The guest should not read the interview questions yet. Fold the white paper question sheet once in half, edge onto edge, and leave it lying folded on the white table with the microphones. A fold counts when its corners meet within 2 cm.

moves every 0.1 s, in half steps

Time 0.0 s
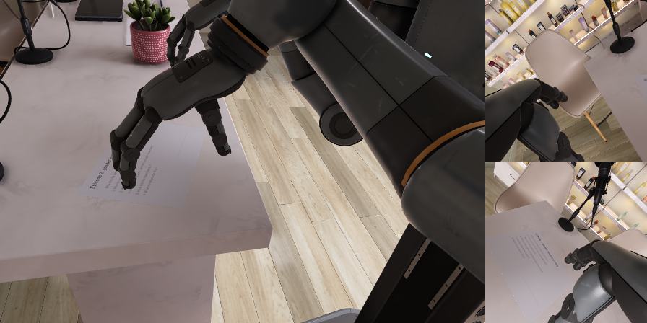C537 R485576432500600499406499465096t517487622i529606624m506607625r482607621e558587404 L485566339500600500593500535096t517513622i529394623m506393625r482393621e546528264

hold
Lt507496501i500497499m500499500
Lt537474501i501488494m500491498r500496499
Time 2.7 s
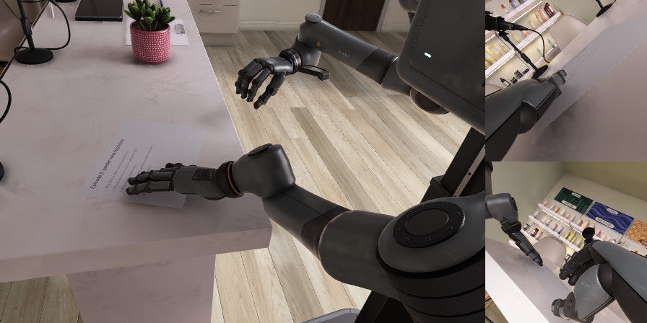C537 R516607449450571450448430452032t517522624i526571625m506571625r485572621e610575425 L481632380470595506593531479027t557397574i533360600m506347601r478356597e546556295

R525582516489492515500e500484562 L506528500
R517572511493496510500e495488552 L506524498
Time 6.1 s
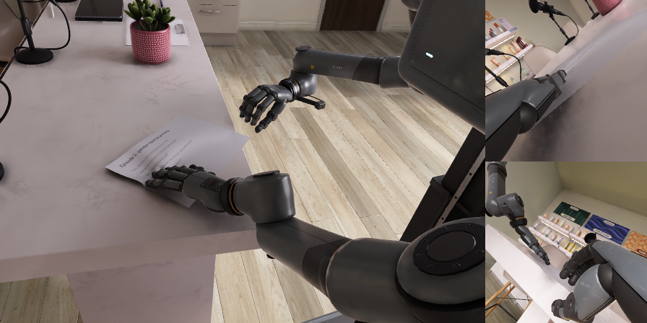C537 R518623448447564445455423454033t517522624i526571625m506571625r485572621e610571436 L487633382471594518577534446025t557397574i533360600m506350604r479359601e547553287

R474502470e507488516 L521510515498538492500i500501501r500500499
R476500472e505488518 L525510522496538494500i500501500m500505505
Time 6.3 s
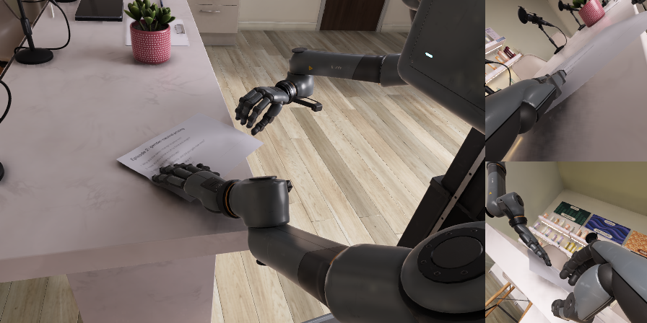C537 R515623445447564445455423454033t517522624i526571625m506571625r485572621e611570438 L489634383475594522569534436026t557397574i533360599m506349603r478359600e547553286

R481500479e503490518 L525510524496530494500i500501500m500505505r500499499
R489502487e501492514 L521508519496518496500i500500499m500506506
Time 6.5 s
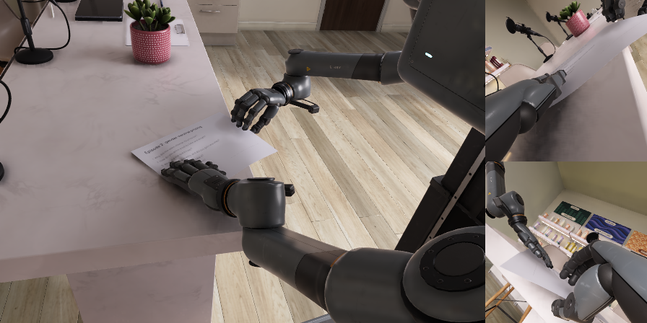C537 R513623442447564445455424454033t517522624i526571625m506571625r485572621e611569440 L492634386478594524562533429026t557397574i533359598m506348602r478358599e548554286

R494502496 L515508513i500499500r500499499
L508506506r500499499
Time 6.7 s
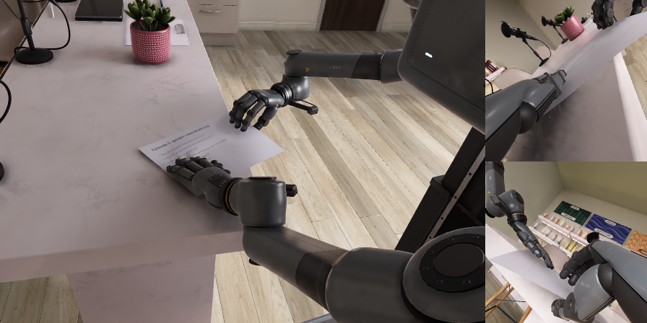C537 R512623442447564445455424454033t517522624i526571625m506571625r485572621e611568441 L493634387478594525560533427027t557397574i533358597m506348602r478357598e548554286

R498500500 Lm500506507
L502506502i500500499r500499499
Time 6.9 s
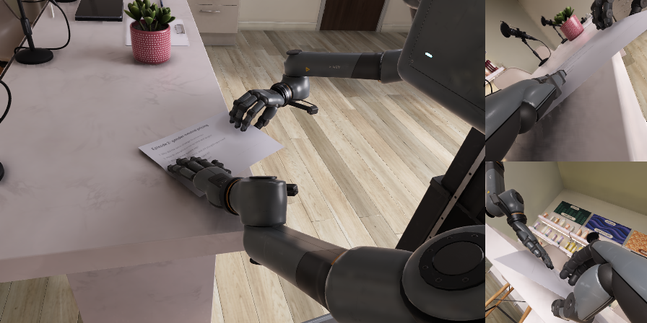C537 R512623442447564445455423454033t517522624i526571625m506571625r485572621e611568441 L494634387478594525560533427028t557397574i533358597m506348602r478357598e548554286

Lm500506506
Lm500506506
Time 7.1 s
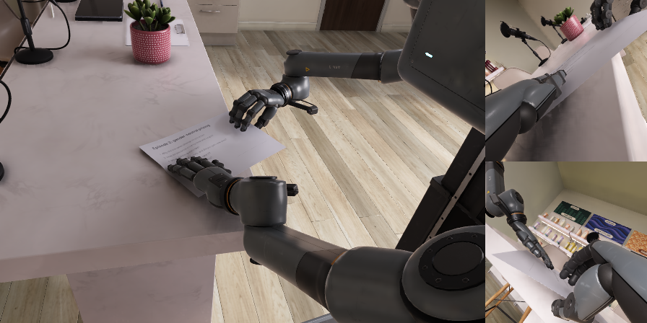C537 R512623442447564445455423454033t517522624i526571625m506571625r485572621e611568441 L494634387479594525560533427028t557397574i533358597m506347602r478356597e548554286

hold
Li500499500
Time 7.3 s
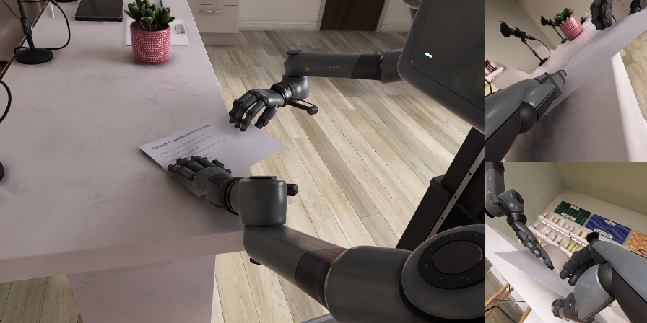C537 R512623442447564445455423454033t517522624i526571625m506571625r485572621e611568441 L494634387479594525560533427028t557397574i533358596m506347601r478356597e548554286

R500498500
R500482496
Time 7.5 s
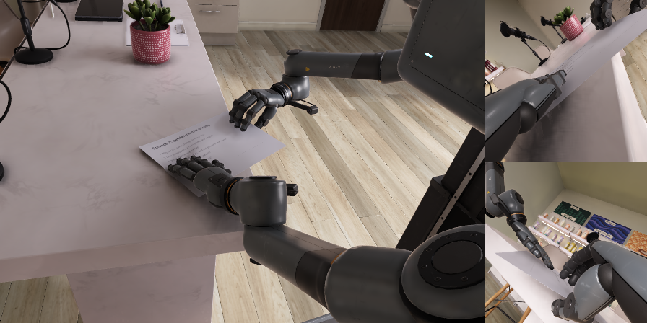C537 R512622441447564445455423454033t517522624i526571625m506571625r485572621e611568441 L494634387479594525560533427028t557397574i533357596m506347601r478356597e548554286

R500464492 Li500500499
R498452492500498496500 Li500501500
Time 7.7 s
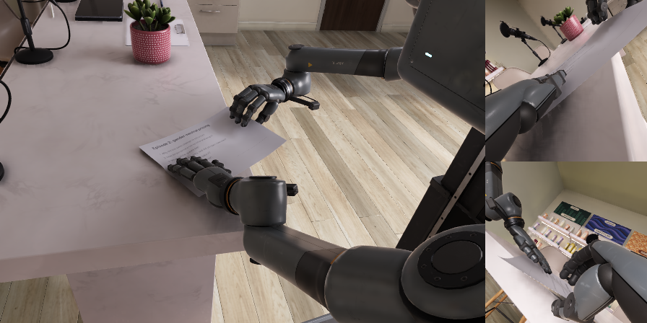C537 R512617441447565445455424453033t517522624i526571625m506571625r485572621e613567440 L494634387479594525560533427028t557397574i533357596m506347601r478356597e548554286

R492446492502498492500
R487446485509498488500
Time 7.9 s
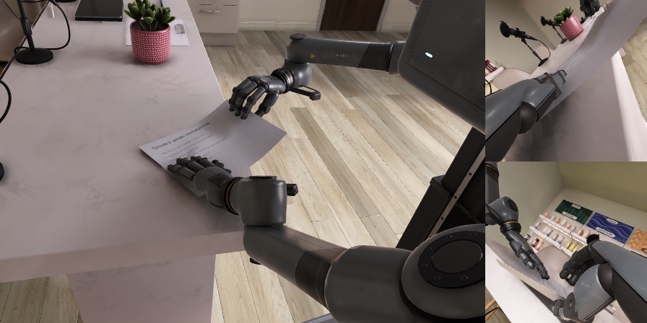C537 R511611440450568446453426452033t517522624i526571625m506571625r485572621e615565441 L494634387479595525560533427028t557397574i533358596m506347601r478356597e548554286

R481448479513498485500e520466527
R474450470515498481500 L500506500
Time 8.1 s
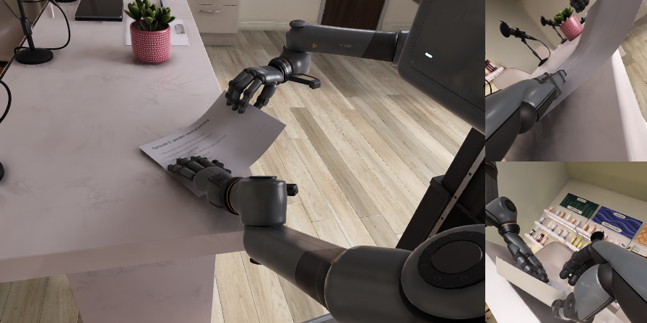C537 R509606437455574450449432447033t517522624i526571625m506571625r485572621e618561444 L494634387479594525560533427028t557397574i533358596m506347601r478356597e548554286

R468456466517496479500 Lm500506507
R464460464519496479500
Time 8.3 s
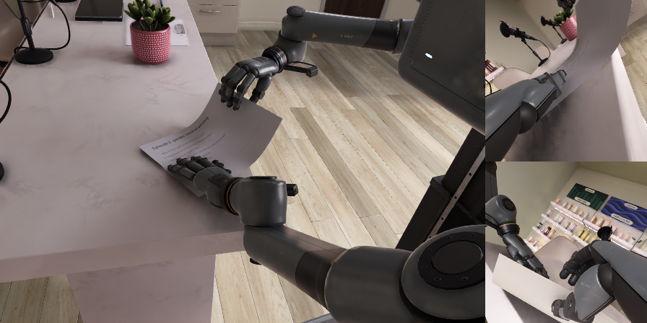C537 R505601434462581455444441442033t517522624i526571625m506571625r485572621e618557449 L494634387479594525560533427028t557397574i533358596m506347601r478356597e548554286

R462468462519498477500
R458476457520500475500
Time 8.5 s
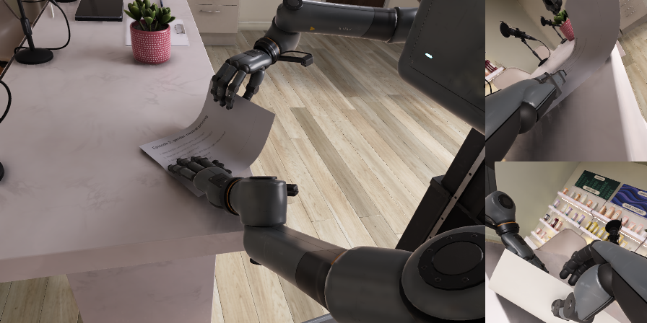C537 R501598430469587461440451437033t517522624i526571625m506571625r485572621e616553455 L494634387479594525560533427028t557397574i533358596m506347601r478356597e548554286

R457486453522500475500 Lm500505506
R455494453522498475500
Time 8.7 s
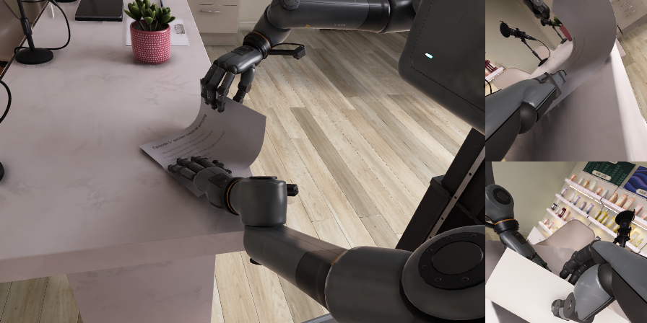C537 R497597425478592468436462433033t517522624i526571625m506571625r485572621e611549463 L494634387479594525560533427028t557397574i533358596m506346601r478356597e548554286

R455500453522498475500 Lm500506507
R455506455521500477500 Lm500509509
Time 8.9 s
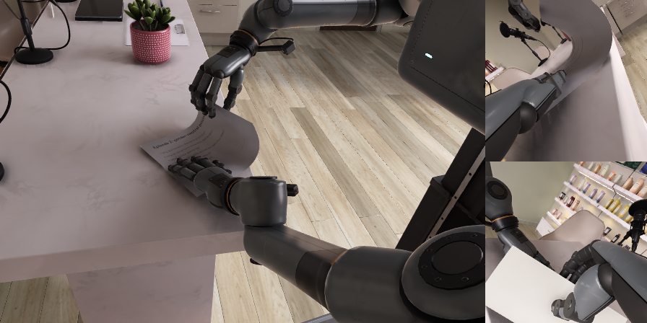C537 R492597420487596476434473430033t517522624i526571625m506571625r485572621e601547471 L494634387479594525560533427028t557397574i533358596m506346601r478356597e548554286

R455510455521500477500
R458512459519500477500
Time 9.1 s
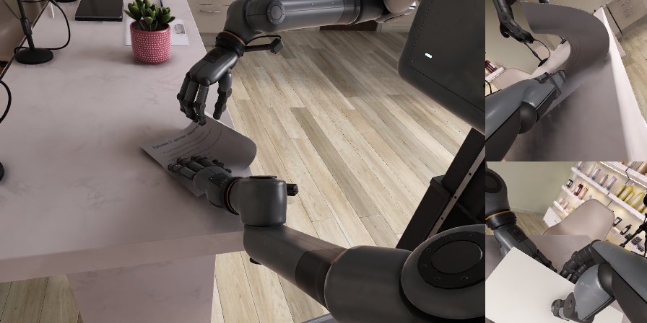C537 R488598415496598483432485428033t517522624i526571625m506571625r485572621e590547475 L494634388479594525560533427028t557397574i533358596m506347602r478356597e548554286

R462514466517502479500 Lm500506505
R470510472515502483500 Lm500505505
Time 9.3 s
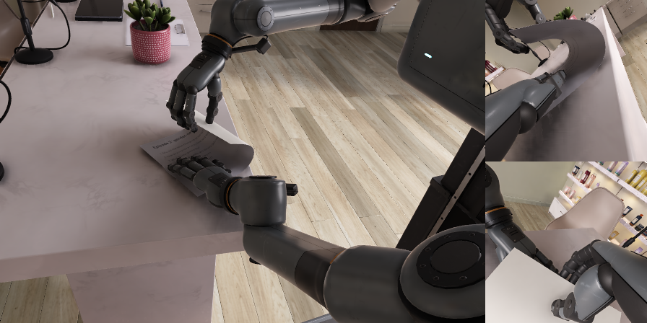C537 R484599412503599489431495428033t517522624i526571625m506571625r485572621e580547477 L494634388479594525560533427028t557397574i533358596m506347601r478356597e548554286

R479506483511500487500
R490502491 Lm500506507
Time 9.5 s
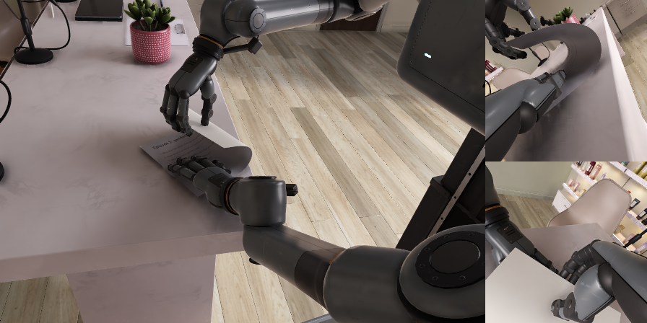C537 R482600410508599493431500428033t517522624i526571625m506571625r485572621e573548477 L494634388479595525560533427028t557397574i533357596m506346600r478356597e548554286

hold
hold
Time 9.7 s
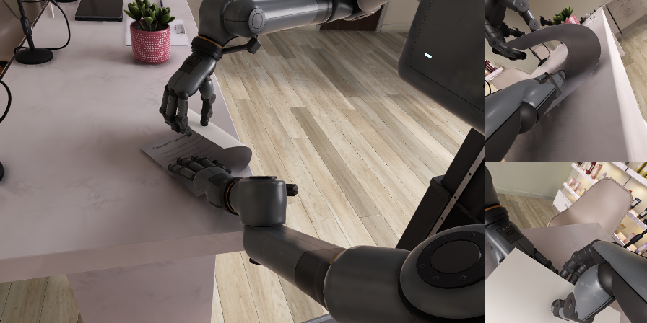C537 R482600410508599493431500428033t517522624i526571625m506571625r485572621e572548477 L494634388479595525560533427028t557397574i533357596m506347601r478356597e548554286

R500500500
Lm500507507
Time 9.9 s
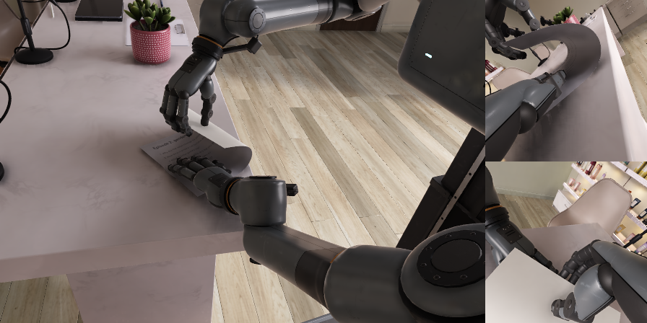C537 R482599410507599493431500428033t517522624i526571625m506571625r485572621e572548477 L494634388479595525560533427028t557397574i533357596m506347601r478356597e547554286

L498500500
L496486504
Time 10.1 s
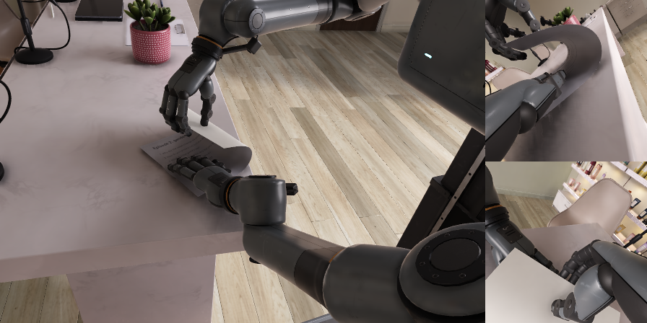C537 R482600410507599492431500428033t517522624i526571625m506571625r485572621e572548477 L494634388479595525560532427027t557397574i533358596m506348602r478356597e547554286

L494474506500502498500
L492476504506502502500
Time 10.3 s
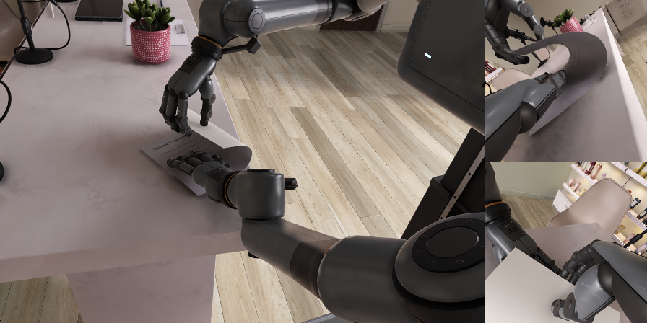C537 R482600410507599492431500428033t517522624i526571625m506571625r485572621e572548477 L493631389479594526559533426025t557397574i533358596m506353607r478356597e546551286

L497486490510500507500m500497497
L512498463508498506500m500495495
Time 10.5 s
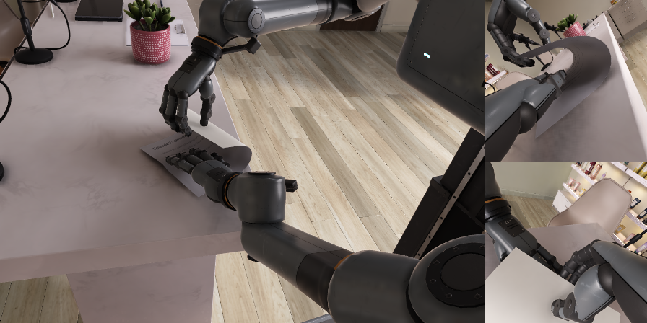C537 R482600410507599492431500428033t517522624i526571625m506571625r485572621e572548477 L493630387477593529558537428026t557397574i533358596m506351606r478356597e549555284

L530500440504498504500m500495495
L548500429502500502500m500497497e552508427
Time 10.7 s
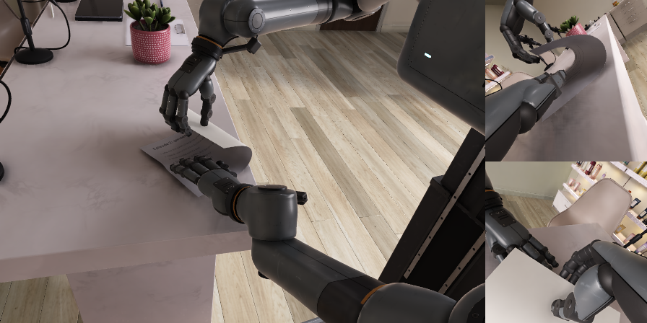C537 R482600410507599492431500428033t517522624i526571625m506571625r485572621e572548477 L497630380476592530558538428028t557397574i533358596m506348602r478356597e554557277

R498504498502500498500 L563500426e559502423
R492512492504500496500 L574500432502500500500e562498428
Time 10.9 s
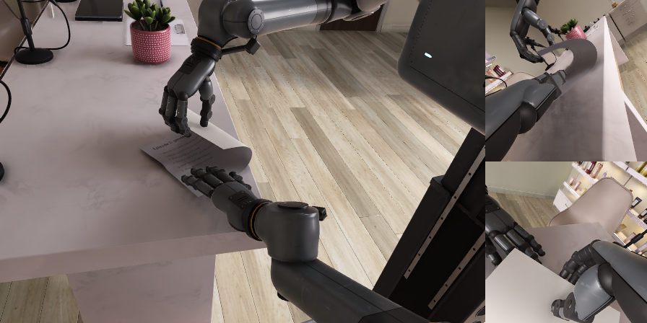C537 R482600409508599493431501428033t517522624i526571625m506571625r485572621e571548477 L504630371475592530558539428028t557397574i533358596m506347601r478356597e560557269

R483520485506500496500 L581494445
R475524476506500494500 L584476467502498500500
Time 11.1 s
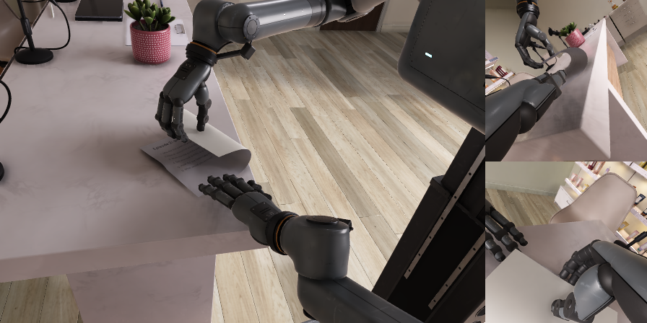C537 R480603407510599496431504428033t517522624i526571625m506571625r485572621e568549476 L513628366475592531558540429028t557397574i533358596m506347601r478356597e567557261

R472522470506500492500 L578460495502496500500
R468518470506500494500 L562446528502492502500
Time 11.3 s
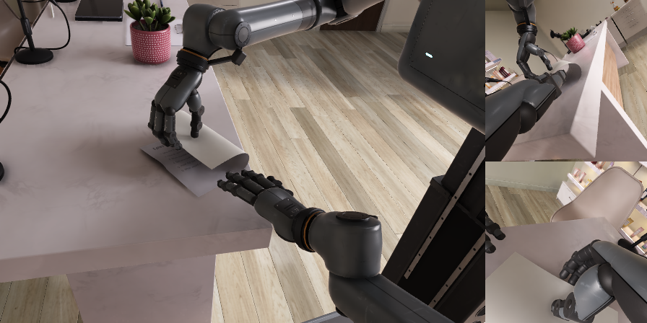C537 R476605404513599498431508428033t517522624i526571625m506571625r485572621e561550475 L521623367473591531559541431028t557397574i533358596m506347601r478356597e569554257

R468512472504500496500 L541444557500490504500e459486520
R477506481504500498500 L507456577498490508500e445504551
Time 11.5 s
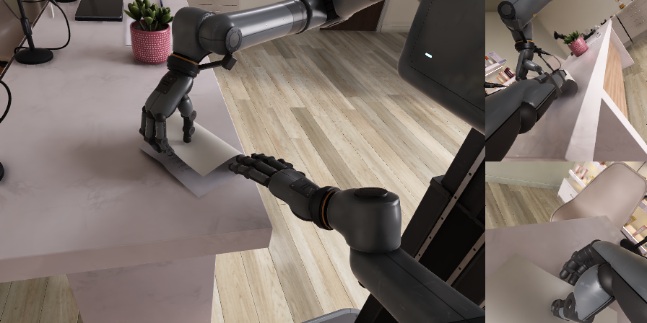C537 R473606401515599500431510428033t517522624i526571625m506571625r485572621e556552473 L525617374470591530561542433028t557397574i533358596m506347601r478356597e566552259

R489502489 L477472585495488510500e446522573
R496502496 L453488583495488510500e451526583
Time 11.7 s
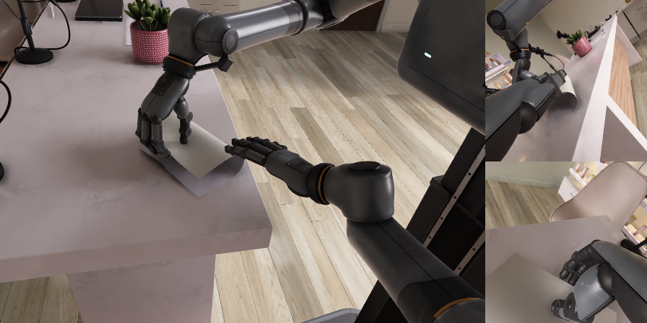C537 R472606400515599501431511428033t517522624i526571625m506571625r485572621e554553472 L521615383466590527563543435028t557397574i533358596m506347601r478356597e559554267

R500500498 L439500579495490510500e459524586
L433504576498494508500e465518584
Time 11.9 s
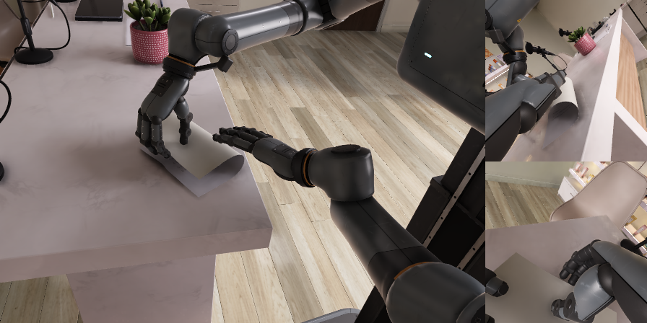C537 R472606400514599500431510428033t517522624i526571625m506571625r485572621e553553472 L514615391462589524564544437028t557397574i533358596m506347601r478356597e555557276

L430504574500496506500e471512582
R500500500 L426506572500496504500e475508583
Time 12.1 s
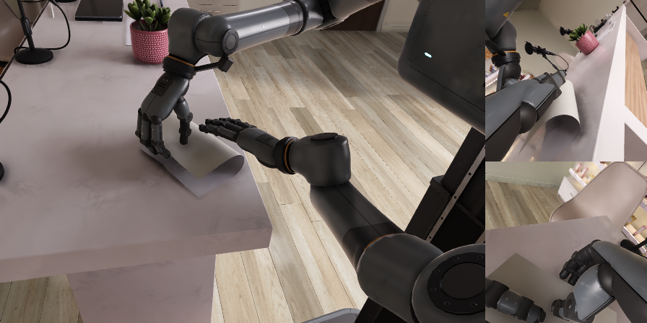C537 R472606400514599500431510428033t517522624i526571625m506571625r485572621e553553472 L506616399460589523564545437028t557397574i533358596m506347601r478356597e551558285

L426506572e479506583
L428506570500498502500e485504583
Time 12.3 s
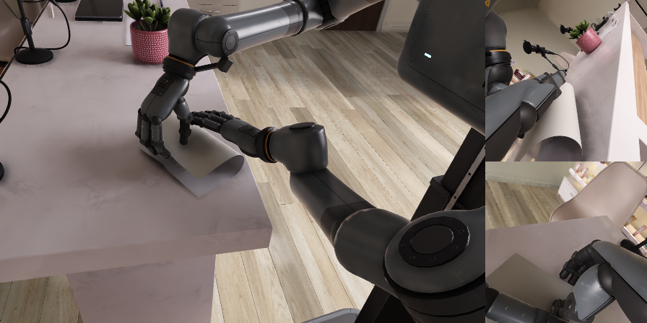C537 R472606400514599500431510428033t517522624i526571625m506571625r485572621e553553472 L498617407460589522564545438028t557397574i533358596m506347601r478356597e549559294

L434504564e499512580
L453504545e513518557
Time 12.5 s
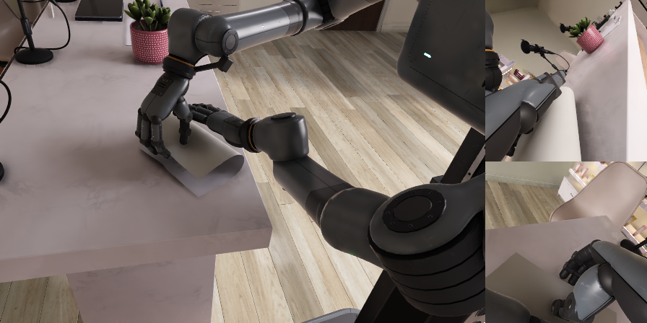C537 R472606400514599500431510428033t517522624i526571625m506571625r485572621e554553472 L491617414459589522564545438028t557397574i533358596m506347601r478356597e548560303

L473502524e510512533
L488500507e505506514
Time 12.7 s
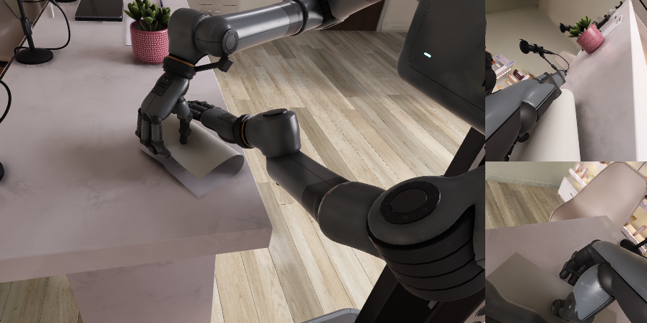C537 R472606400514599500431510428033t517522624i526571625m506571625r485572621e554553472 L489617416459589522564545438028t557397574i533358596m506347601r478356597e549561307

L496500500
hold
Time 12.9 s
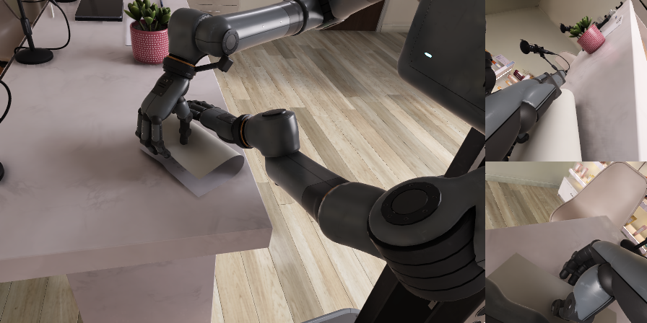C537 R472606400514599500431510428033t517522624i526571625m506571625r485572621e554553472 L489617416459588522564545438028t557397574i533358596m506347601r478356597e550561308

hold
hold
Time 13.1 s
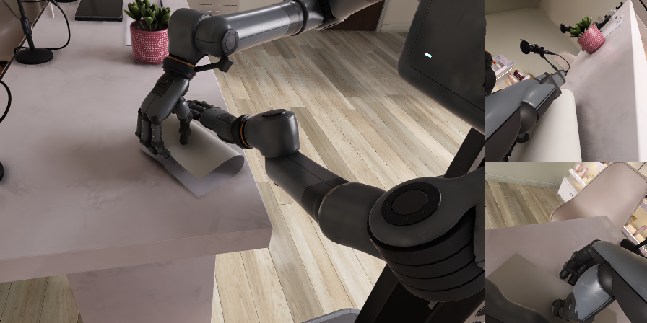C537 R472606400514599500431510428033t517522624i526571625m506571625r485572621e554553472 L489617416459588522564545438028t557397574i533358596m506347601r478356597e550561308

hold
hold
R502498498
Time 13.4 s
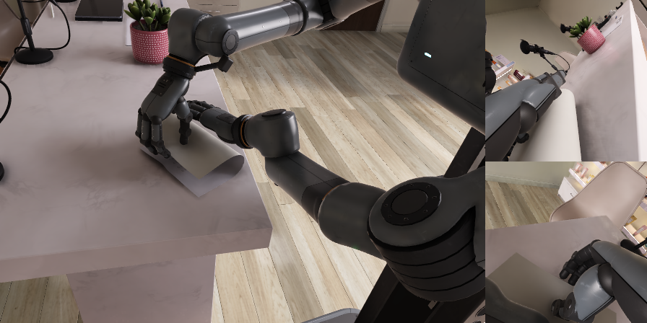C537 R472606400514599500431510428033t517522624i526571625m506571625r485572621e554553472 L489617416459588522564545438028t557397574i533358596m506347601r478356597e550561308

hold
hold
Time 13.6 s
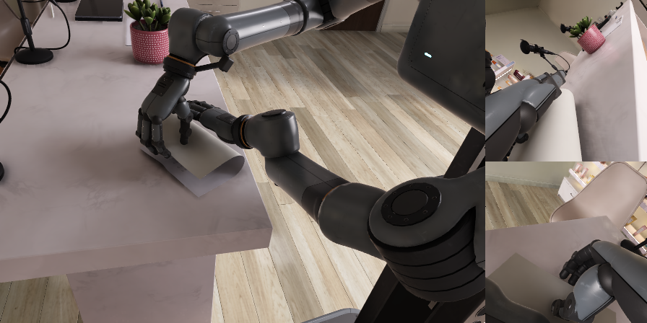C537 R472606400514599500431510428033t517522624i526571625m506571625r485572621e554553472 L489617416459588523564545438028t557397574i533358596m506347601r478356597e550561308

R500508500 L500514500
R498516498 L500528500
